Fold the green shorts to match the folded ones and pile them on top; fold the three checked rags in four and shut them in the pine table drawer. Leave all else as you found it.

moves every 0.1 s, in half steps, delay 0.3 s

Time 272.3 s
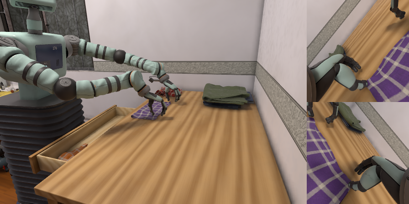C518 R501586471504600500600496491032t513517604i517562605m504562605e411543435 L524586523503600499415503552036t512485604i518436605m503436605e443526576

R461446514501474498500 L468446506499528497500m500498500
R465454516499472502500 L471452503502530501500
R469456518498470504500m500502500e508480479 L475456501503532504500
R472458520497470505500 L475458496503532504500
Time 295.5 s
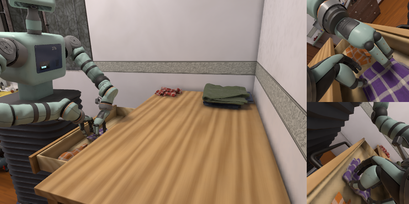C518 R417604463505599510535489593027t513519605i518559605m503559605e364545383 L435604457504599510535489593029t513481605i518440605m503440605e419561542

R501442498492502503500t500498500i500501500m500501500 L509438518492494503500t500502500i500499500m500499500e536470531
R503444495495504502500t500496500i500504500m500504500 L513436531495486502500t500503500i500497500m500497500e534472544
R506446492496506503500t500498500i500501500m500501500 L521436547496480503500
R510448489496508503500t500497500i500503500m500503500 L530438560496478503500t500503500i500497500m500497500
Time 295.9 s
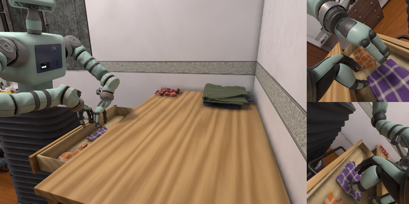C518 R417591462502600504536496593035t512516605i518563605m503563605e367538381 L436591460502600504534496594036t513485605i518436605m503436605e425557547

R513450488497508501500 L536442570497476501500
R513456491499508502500t500498500i500503500m500502500 L536454574497474501500i500498500
R515462492500510500500t500498500m500502500 L535464573499472502500
R519466494500512500500 L534472571500470500500
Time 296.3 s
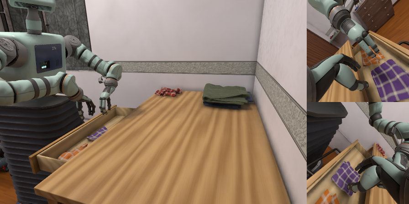C518 R419580460501600501540499591040t512513605i518566605m503566605e370530378 L442578470501600501519499598041t512488605i518434605m503433605e431552559

R521468493500514500500t500498500i500501500 L534476571500468500500e492494561
R524470492501514498500 L536480574500466500500e487494561
R524472492501514498500i500501500m500501500 L538480575500466500500e487488561
R524474492501514498500 L537482577502466501500e486486560
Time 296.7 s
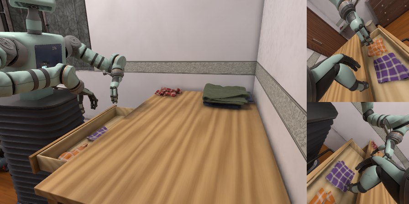C518 R423572458500600500548500588045t512511605i518568605m503568605e372524377 L450571486501600499496501600043t512489605i518432605m503433605e433548575

R525476490501514498500t501499500i500501500 L536486579502466501500
R522478491501514498500 L536488579500466500500
R521478493501514498500i500501500m500501500 L536490579500466500500
R519480494504514497500t500499500 L535494578500466500500
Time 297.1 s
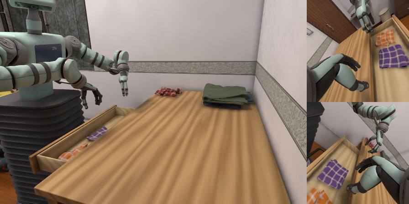C518 R429567455501600501557498582046t512510605i518569605m503569605e373521377 L459567503500600500470500595043t512489605i518432605m503433605e429546589

R516484495504514497500t500499500i500501500m500501500 L535498578500466500500e471492544
R514486494503514495500 L535500578500466500500e471494539
R513484496503514495500t500499500i500501500m500501500 L533500577502466501500e472490537
R514486498504514496500t500499500i500501500 L532502579503466499500
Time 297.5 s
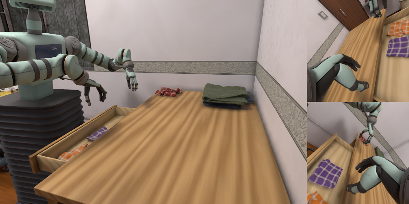C518 R434563454503600503566496575048t513509605i518570605m503570605e374519376 L467566521500600499446501584043t512489605i518432605m503433605e424542602

R513486500504514496500t500498500i500501500m500502500 L532506579501464498500
R511488501503514495500i500501500 L532508579500464500500
R511490501503514495500i500501500 L533508577500466500500
R511492501504514496500 L529510571501470498500
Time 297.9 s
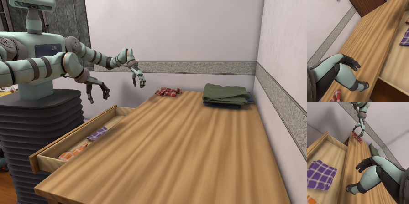C518 R438560453506600506573492567050t513508605i518570605m503570605e374519376 L475567538500600499425500567043t512489605i518432605m503433605e417540611

R508492502504512497500 L523510561501474498500
R504494502502508496500 L517508547502480501500
R502496501 L512504530502486501500e495506502
R500498500501502498500 L504500515
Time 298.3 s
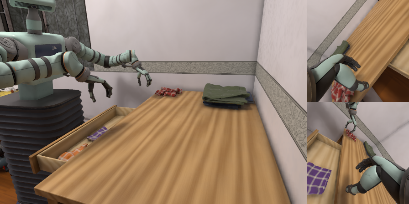C518 R441558453510599507579488560052t513507605i518571605m503572605e374520377 L482569553500600499412501548043t512489605i518432605m503433605e411538618

R500498500500502500500
R497496501
hold
hold
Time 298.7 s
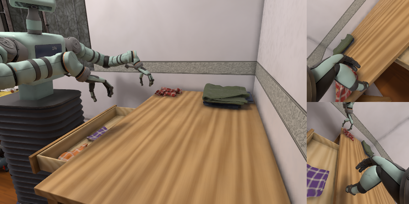C518 R442558453512599508582486556052t513507605i518571605m503572605e374521377 L485571561500600500408500538043t512489605i518432605m503433605e409538619

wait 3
L498498499
hold
L498496499
hold
L500498504500498500500
L504502513
L512506526501498503500
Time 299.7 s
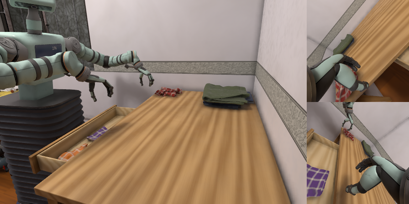C518 R442558454511599507582486556052t513507605i518571605m503572605e375521377 L485571560500600500408500539043t512489605i518432605m503433605e409538619

L518510536
L522512540501498503500
L521512542503498504500
L520510541503498504500
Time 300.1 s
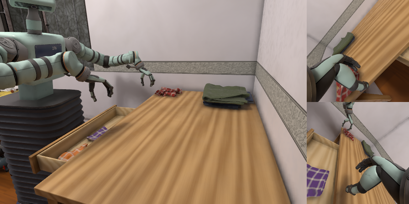C518 R442558454511599507582486556052t513507605i518571605m503572605e375521377 L487572564499600500407499537043t512489605i518432605m503433605e409538619

L517510538501496503500
L512506529
L510504521502498501500
L505502512
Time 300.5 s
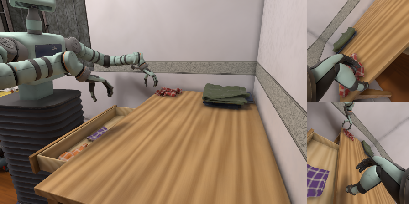C518 R442558454511599507582486556052t513507605i518571605m503572605e375521377 L492576573495600501407495536043t512489605i518432605m503433605e409537620

L500498504
hold
hold
hold
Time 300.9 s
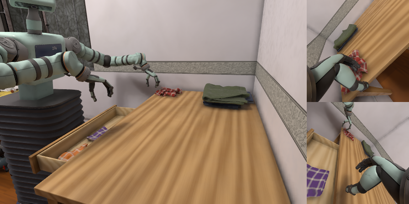C518 R442558454511599507582486556052t513507605i518571605m503572605e375521377 L494577577495600501406494535043t512489605i518432605m503433605e410537620

L500506496
L503518490
L504526488
L504530488
L502528492
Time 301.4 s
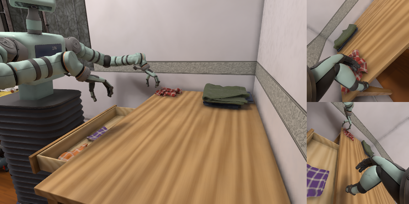C518 R442558454511599507582486556052t513507605i518571605m503572605e375521377 L494578577495600502406494535043t512489605i518432605m503433605e410537619

L500522496
L498518499
L497518501
L499516502
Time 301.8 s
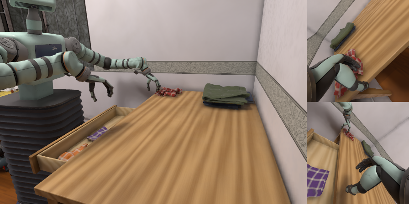C518 R442558454511599507582486556052t513507605i518571605m503572605e375521377 L495585575494600502406494535043t512489605i518432605m503433605e410541617

L499512502
L497508501
L498504499
hold
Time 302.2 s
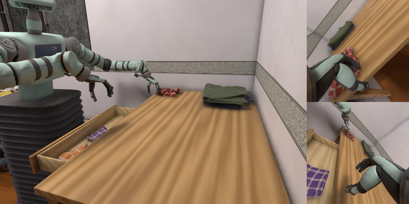C518 R442558454511599507582486556052t513507605i518571605m503572605e375521377 L495590575495600501406494535043t512489605i518432605m503433605e410543615

L497502501
hold
Lm501499501
hold
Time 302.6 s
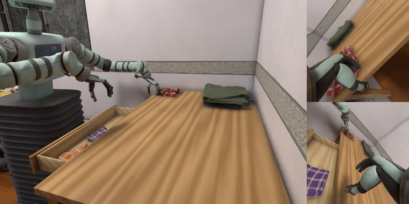C518 R442558454511599507582486556052t513507605i518571605m503572605e375521377 L495591575495600501406495535043t512489605i518432605m503433605e410544615

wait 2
L499500488496498503500
L503500477493496505500
L507500463488494505500
L508500453488494505500m500497502
L511500447492494503500
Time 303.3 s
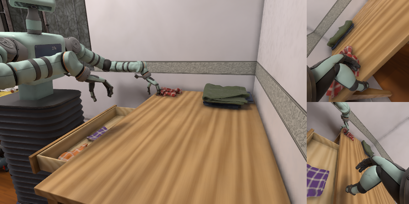C518 R442558454511599507582486556052t513507605i518571605m503572605e375521377 L496591574495600500406495534043t512489605i518432605m504433605e410544615

L514500449497492501500
L517502448499492502500m500496502
L518502446499494502500m500495502
L517502448499494502500m500494501
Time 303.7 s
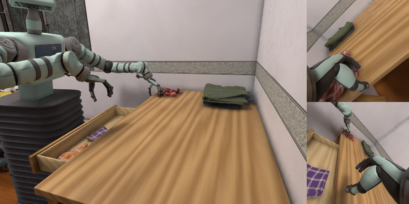C518 R442558454511599507582486556052t513507605i518571605m503572605e375521377 L498591565492599493405495530043t512489605i518432605m504434605e414546610

L517502448497494501500
L517502448497494501500m500494501
L515502447499494502500m500494501
L517502448
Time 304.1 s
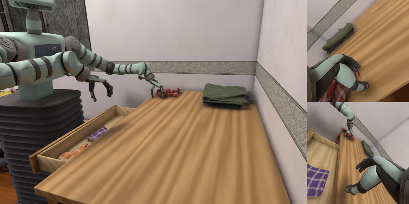C518 R442558454512599507582486556052t513507605i518571605m503572605e375521377 L502591554492599492403495525043t512489605i518432605m504434605e420548602

L518502446
L518500446500498500500
L516500445
L514502445499498502500
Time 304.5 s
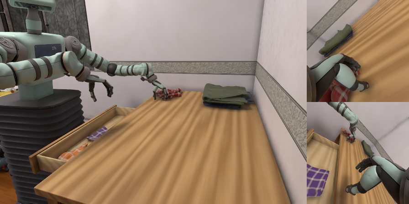C518 R442558454511599507582486556052t513507605i518571605m503572605e375521377 L506591542493599491402495521044t512489605i518432605m503432605e425549593

L512500445
L507500445500498500500m500498502
L502502447
L494502450m500499501
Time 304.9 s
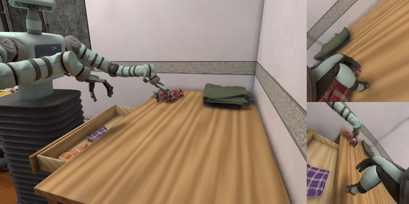C518 R442558453511599507582486556052t513507605i518571605m503572605e375521377 L510591531493599491402495519044t512489605i518432605m503431605e430549582

L487502451499504502500
L483502449499508502500
L481502448499510502500m501499501
L480502447499510502500m501500501
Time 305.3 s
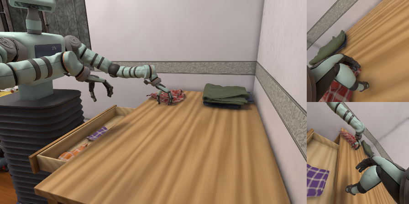C518 R442558453512599507582486556052t513507605i518571605m503572605e375521377 L511590519493599491402495518044t512489605i518432605m503431606e433548573

L480502447499510502500
L479502449500510500500
L479502449500510500500m500499500
L479502453499510502500m500499500
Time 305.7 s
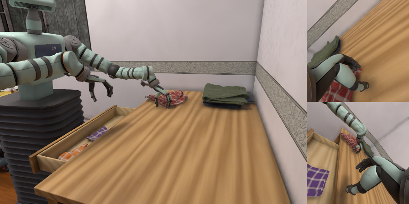C518 R442558453511599507582486556052t513507605i518571605m503572605e375521377 L508590509492599491403495524044t512489605i518432605m503431606e433549567

L476500459499510502500
L466500465499512502500
L456500471499512502500
L449500477501512503500
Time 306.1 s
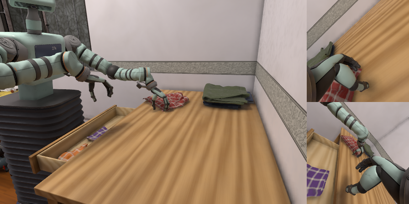C518 R442558453511599507582486556052t513507605i518571605m503572605e375521377 L504591497492599492405495532044t512489605i518432605m503432605e433549561

L445500479501512503500
L445500486499512502500m500500501
L449502490499510502500
L461502494499508502500m500501501
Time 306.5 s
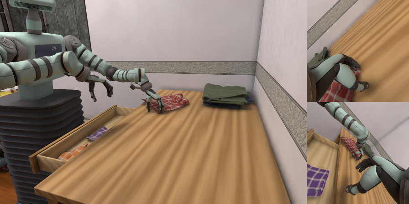C518 R442558453511599507582486556052t513507605i518571605m503572605e375521377 L495590490491599493408495540044t512489605i518432605m503431605e431552560

L470502496m500501500
L484502501501502503500
L493502501m500501500
hold
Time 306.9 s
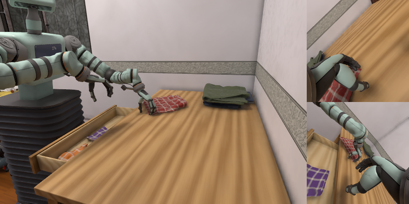C518 R442558453512599507582486556052t513507605i518571605m503572605e375521377 L485590487491599493412495547044t512489605i518432605m503431606e428555563

Lm501501501
L498498504
R499498502500502500500 L498490504499500497500
R502498501 L496480503498498495500t500501500
R504500502499504502500 L494466508500498491500m499500500
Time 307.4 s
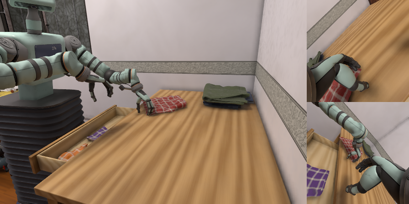C518 R442558453511599508582486556052t513507605i518571605m503572605e375521377 L484590487490599493412495547044t512489605i518432605m504432605e428556563

R505500503499506502500 L494458513501498489500i500499500m499499499
R509502504497506501500 L494462517499496488500
R513504506497506501500 L492468521498494486500t500502500i500498500m500498500
R520506510499510502500 L492474534497494483500
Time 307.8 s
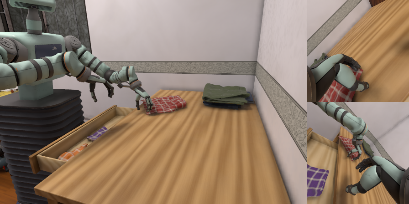C518 R443558453511599507583487554052t513507605i518571605m503572605e375521377 L483585488496600493411500546044t512489605i518432605m504433606e428556565

R527508513498514504500 L490478551494494481500t500502500i500498500m500498500
R536512522497514505500 L489482571492494480500
R543514531498514504500 L488484586492492480500t500502500i500498500m500498500
R546516534496516503500 L488488595494492481500e455504589
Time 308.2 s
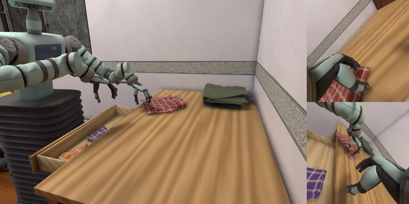C518 R447560454510599505587489548052t513507605i518571605m503572605e379523380 L482579494508599491410511542047t512491605i518431605m503431606e426558570

R547518535496516503500 L488490595494492481500e452498590
R549520536498516504500 L487494588494492481500
R548522538497516505500 L490500578493492479500
R548522542497518505500 L492506570493490479500
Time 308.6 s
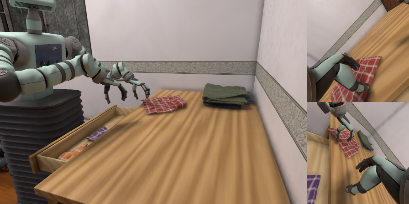C518 R457564461506600502592493538052t513507605i518571605m503572605e390528388 L480576513524596486411527536051t512492605i518429605m503429606e417560588

R549524545499518506500 L491512567495490479500t500499500i500501500m500501500
R549526549499518506500 L491518563493490479500
R548528551497520505500 L493524559494488477500
R547526548498518504500 L494526553495490479500
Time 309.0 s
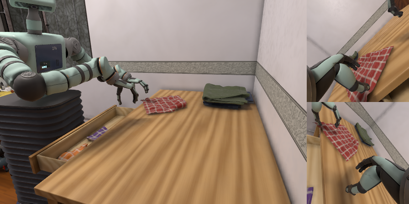C518 R468570469501600500597499526052t513507605i518571605m503572605e401531400 L479577530540590483414543528051t512492605i518429605m503429606e403561604

R541524543499514502500 L495526545496492482500e448512505
R530520533501510503500 L496520530497494487500i500501500
R520512523501508503500 L495514518497496492500
R508504511 L497506510
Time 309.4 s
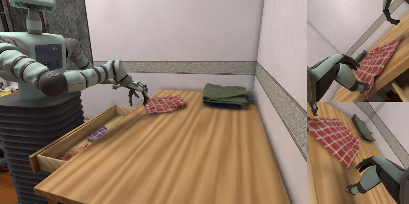C518 R478576479497600499599504514052t513507605i518571605m503572605e411534416 L478581541553583483420556521050t512492605i518429605m503429606e388564610

L499500502501498498500
hold
hold
R498498499
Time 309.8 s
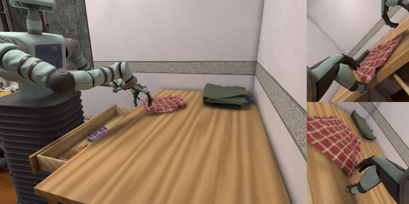C518 R483579485494600499600506508052t513507605i518571605m503572605e414534425 L478585546559579483423562517049t512492605i518430605m503430606e381565610

hold
R500500500 L495500497t500501500i500499500m500499500
R504508500500498500500 L491508496
R508516502500496500500 L487518494500498500500t500504500i500496500m500497500
R511522505500494500500 L485526490500496500500
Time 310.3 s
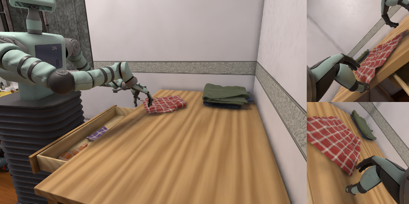C518 R483579485495600499600506508052t513507605i518571605m503572605e414534426 L478585546559579483423562517049t512492605i518430605m503430606e381566609

R509524504500494500500 L487528491500496500500t500504500i500495500m500496500
R504522502500496500500 L491524496500496500500i500497500
R500520500 L495520497
R500518500 L496518498
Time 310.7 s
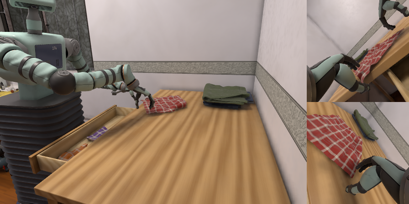C518 R485583486494600499599506511052t513507605i518571605m503572605e414535428 L476590545560579484423562516054t512494605i518427605m503427606e378569606

R498514499 L498516499
R498510499 L498512499
R498506499 L498506499
R496504498 L498502499
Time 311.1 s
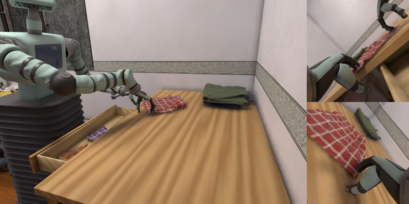C518 R486588486494600499599506512052t513507605i518571605m503572605e414537430 L475595544560579485422562514059t512496605i518425605m503425606e375572603

R496504498 L498502499m500501500
R498504499m501500500
Lm500502500
Li500502500m500503500
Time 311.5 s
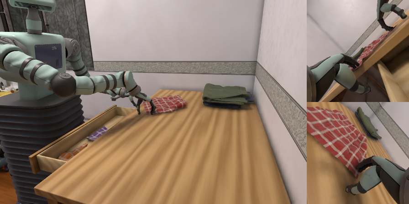C518 R486591486495600499599506512052t513507605i518572605m503572605e413538430 L475597544560579485423562514060t512496605i518424605m503423605e374572602

hold
R492504498 Lt501498500m500501500
R486504497499502502500i499501500m500501501 L502500501500504500500t501492500i500505500m500503500
R474502498499506502500 L502500501500508500500t500499500i500502500m500501500
R463504497499510502500 L502500501500510500500t500492500i500507500m500504500
R459504497501510503500i500499500m500499501 L504498502500512500500t500502500i500503500m500502500
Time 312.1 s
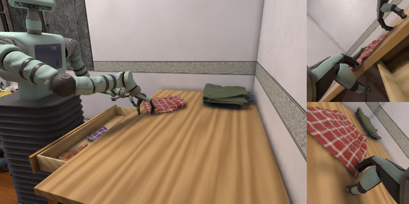C518 R486591486495600499599505512053t513507605i518572605m504572605e413539430 L475597544560578485423562514061t512496605i518424605m503423605e374572601

R458504499501510503500i500499500m500498501 L505498503501512498500t500497500
R457504501499512502500 L505500503499514497500t500503500i500503501m500504501
R455504504499512502500e491512491 L504498504498516499500m500505501
R454504506500512500500t500499500i501500500 L504498504498516499500t500501499i500501500m500501500
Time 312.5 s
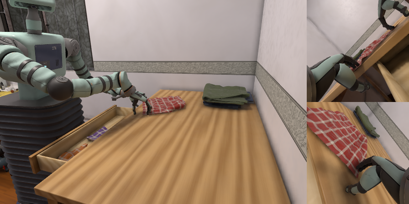C518 R479591486495600499600505507054t513507605i517573605m504574605e411541427 L476597545560578480425563520053t513491605i518426605m503424605e376570605

R455504504500512500500 L507498504498516499500t500493500i500505500m500502500
R460504504501510498500i500501500 L507498504499516502500t500499500i500501500m500502500
R466506505500508491500i500501500m500497500 L505498503500514500500t500496500i500503500
R470508505498508481500t500499500m500498500 L504498502498510499500t501490499i499507500m500505500
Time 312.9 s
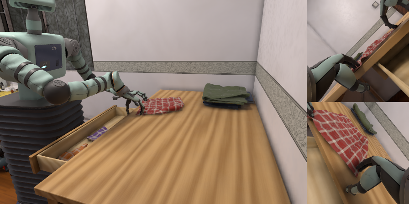C518 R470591487497600500600503498054t513507605i517572605m504574605e408544424 L477597545559576473429565527053t513493605i518427606m503426605e378567609

R473510504496506476500 L502498501498508499500t500501500i499500500m500501500
R478510504497506474500i500501500 L503498499500506500500t500494500i500505500m500503500
R483510503498504477500 L503498499500506500500t499506500i500502500m500503500
R487510503498502481500e488512501 Lt500504500i500503500m500504500
